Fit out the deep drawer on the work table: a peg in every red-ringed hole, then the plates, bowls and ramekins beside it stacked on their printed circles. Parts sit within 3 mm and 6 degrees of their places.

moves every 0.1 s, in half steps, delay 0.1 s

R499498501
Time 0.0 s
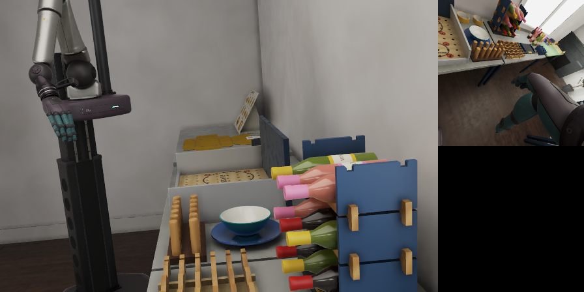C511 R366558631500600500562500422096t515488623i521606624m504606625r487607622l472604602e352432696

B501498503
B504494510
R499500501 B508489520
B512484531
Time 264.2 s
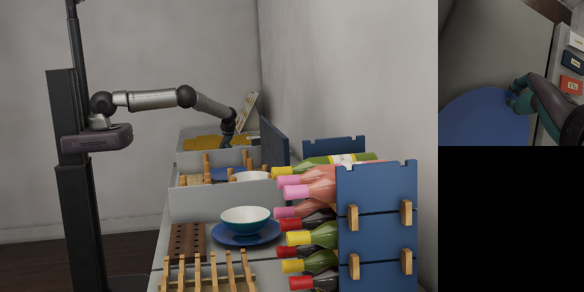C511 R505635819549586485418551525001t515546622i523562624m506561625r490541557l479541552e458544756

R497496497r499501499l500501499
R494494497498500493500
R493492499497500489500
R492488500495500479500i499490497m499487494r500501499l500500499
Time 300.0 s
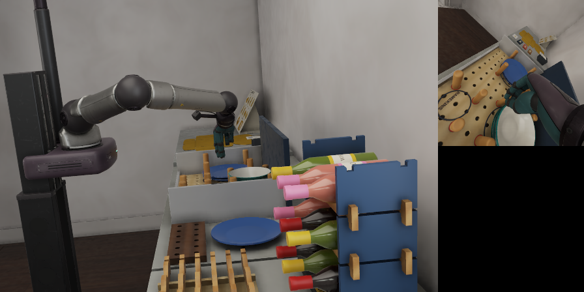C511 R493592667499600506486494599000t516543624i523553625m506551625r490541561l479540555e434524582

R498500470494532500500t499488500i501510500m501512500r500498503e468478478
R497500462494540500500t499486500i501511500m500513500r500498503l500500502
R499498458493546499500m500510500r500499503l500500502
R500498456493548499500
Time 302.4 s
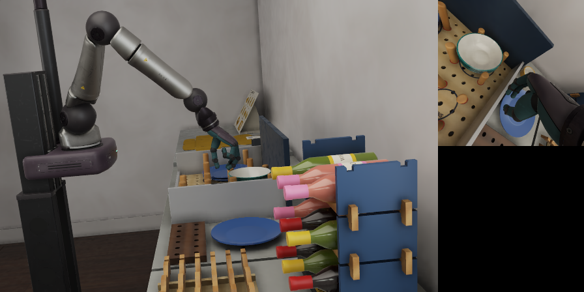C511 R494592623481598498598519509022t515529624i524565625m506565625r490540566l479539559e414475606

R503498450499550507500
R500498450500550508500
R500498450500550508500
R500498450502550507500
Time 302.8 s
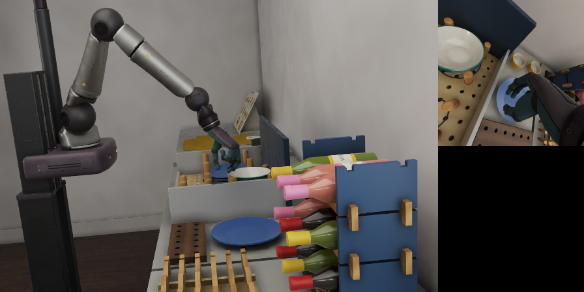C511 R495592615477597505595524482022t515529624i524565625m506565625r490540566l479539559e416473612

R501498449502550507500
R498500449502550507500
R498500449502550507500
R498500449503550506500
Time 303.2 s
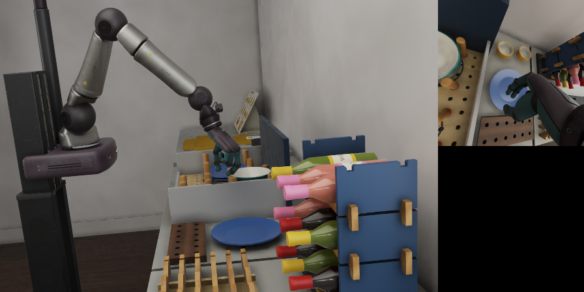C511 R495592607475596513585528456022t515529624i524565625m506565625r490540566l479539559e419474616

R500500448503550506500
R498502449504550507500
R498504449504550507500e518514495
R498504449506550505500
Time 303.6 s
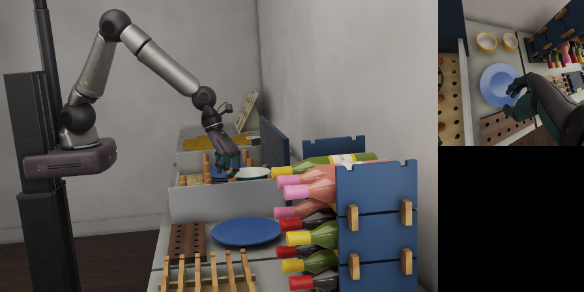C511 R495592599477595522569532435022t515529624i524565625m506565625r490540566l479539559e422475616

R498504449504550504500
R497506448504550504500
R497508451507550504500
R497508451507550504500
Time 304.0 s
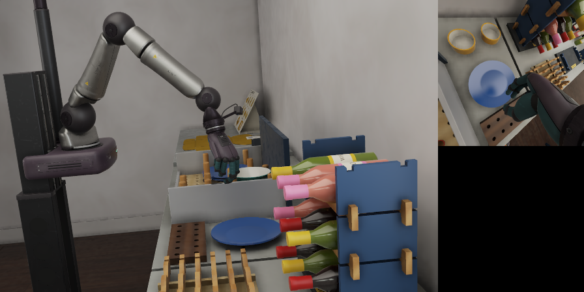C511 R495593591482593531547536420022t515529624i524565625m506565625r490540566l479539559e424478615

R497510451507552504500
R496510449506552503500
R497512451507550501500
R497514451507550501500
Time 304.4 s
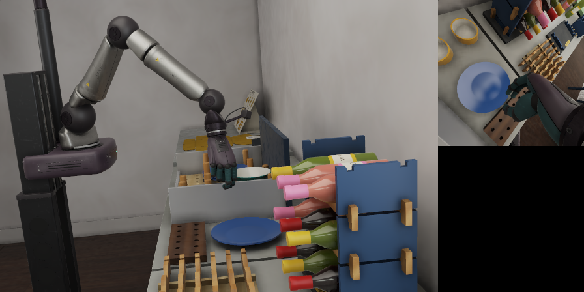C511 R496596583492591540519541411022t515529624i524565625m506565625r490540566l479539559e428481613

R497518451507550501500
R494522451507550501500
R496524452507550498500
R494528451507550498500e515534470
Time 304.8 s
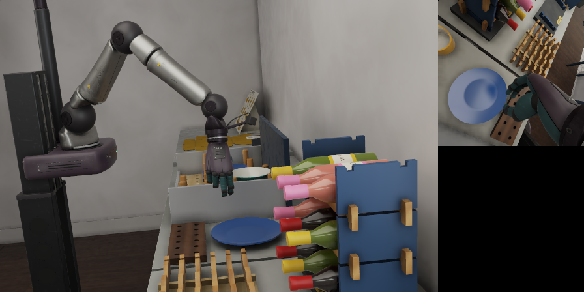C511 R496599576502590544497544410022t515529624i524565625m506565625r490540566l479539559e431485610

R496536452507550498500
R496544452507550498500
R497562453507548498500
R496578458507546498500
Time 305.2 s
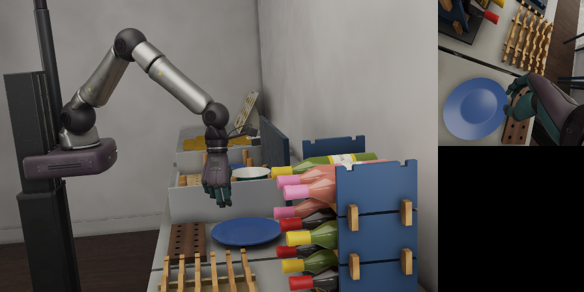C511 R496606568515588545472548417022t515529624i524565625m506565625r490540566l479539559e434492605

R496584469504534498500
R495578482
R497552492501510499500
hold
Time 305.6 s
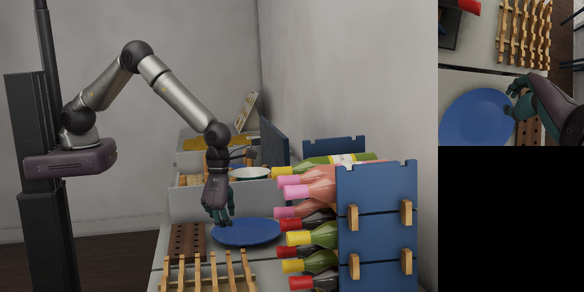C511 R496618564522587545461550423022t515529624i524565625m506565625r490540566l479539559e438501601

hold
R499502501499500499500
hold
hold
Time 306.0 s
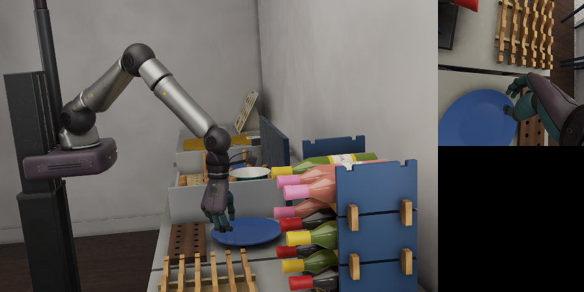C511 R496620564523587544460550423022t515529624i524565625m506565625r490540566l479539559e438501601

hold
R497516500
R497536500
R496556502
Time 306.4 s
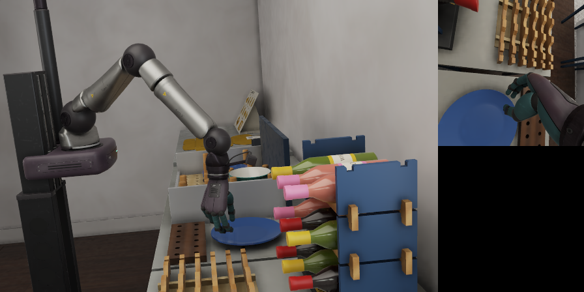C511 R496622563523587544460550423022t515529624i524565625m506565625r490540566l479539559e439503601

R497564503
R500564506
R503556511
R506538517500500500500
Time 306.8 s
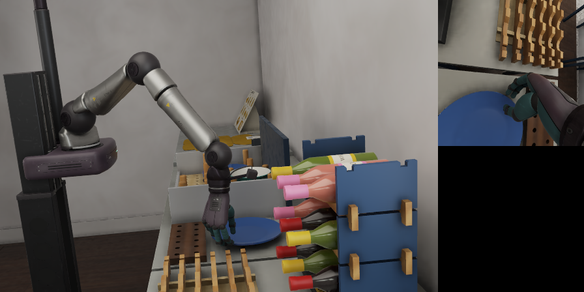C511 R496633564523587544460550423022t515529624i524565625m506565625r490540566l479539559e442510599

R508522521
R508508518
R503502511
hold
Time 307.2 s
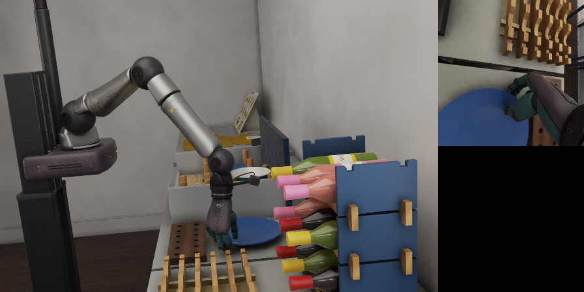C511 R498635567523587545460550423022t515529624i524565625m506565625r490540566l479539559e444512601

hold
Rt500504500i500496500m500496500
R499498501
Ri500498500m500496500
R500498503t500503500i499501500m500501500
Rm500501500
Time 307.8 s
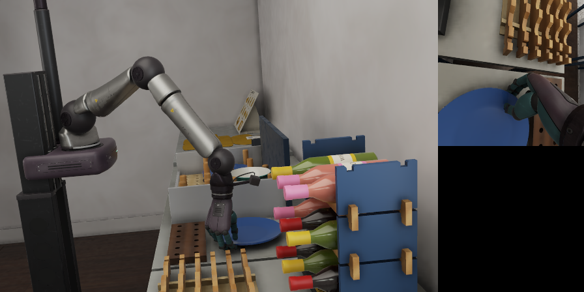C511 R498635567523587545460550423016t515533624i524564625m506563625r490540566l479539559e444512601

Rt500503501
Rt500503501
Rt500504500
Rt500506500
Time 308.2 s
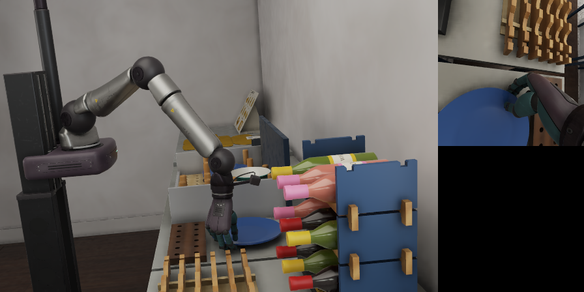C511 R498635567523587545460550423013t515536625i523565625m506564625r490540566l479539559e444512601

Rt500505500
Rt500505500
Rt501505498i500497499m500497499
Rt502514494i499492498m500492497r500500498l500500498
Rt503522489i499487496m499488495r500500497
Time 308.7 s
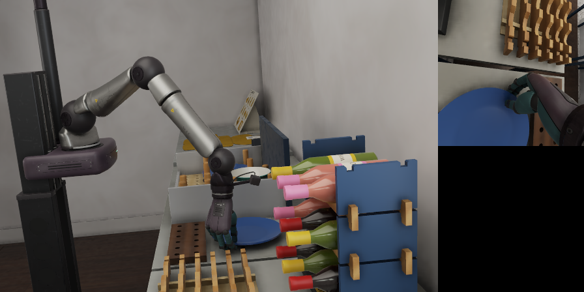C511 R498635567523587545460550423006t515543624i523564625m507563625r490540566l479539559e444512601

Rt503523489i498487496m499487494l500500497
Rr500500497
R499498501t502520490i498488496r500500497l501501498
Rl501501498
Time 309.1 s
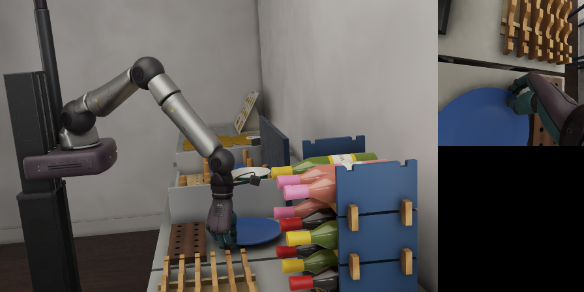C511 R498635567523586545460550423002t515545623i523562625m506561625r491540562l479539556e444512601

Rr499500497l500501498
R499498501500500500500
R499496501501500499500r500501497l500500498
hold
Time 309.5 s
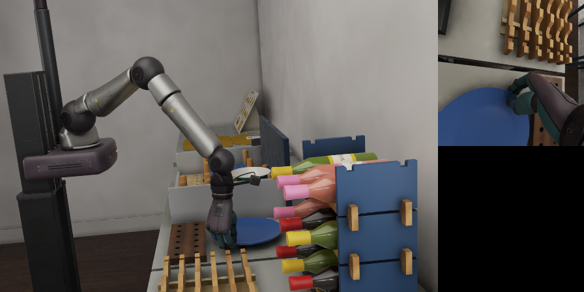C511 R498635567523586545461551424002t515545623i523562625m506561625r490541558l479540553e444512600

R497496500501500499500r500501498l500501498
R497496500503500500500
R497496500504500498500
R497494500510500495500m499488494r500501499l500501499e484500474
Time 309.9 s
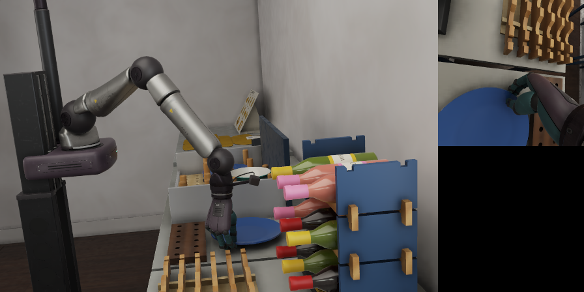C511 R498635567524585547461553424002t515545623i523562625m506561625r490541557l478541552e443511599

R496492496512500493500
R494488495521500489500
R494484492528500485500
R494482492535500480500
